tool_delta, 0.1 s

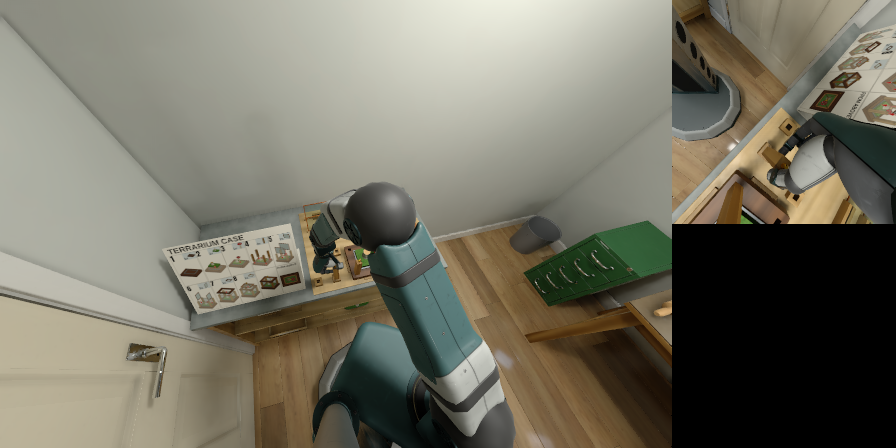R -3 795 334, 58 80 15, -78 60 -19, 11, tips 16 30 124, 16 68 125, 7 44 68. Base. Head 28 56. Camera 1756, 0 83 56, 100 0 0

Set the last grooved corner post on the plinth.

R500498498500500500489t501509498i501489497m500500498 E499500
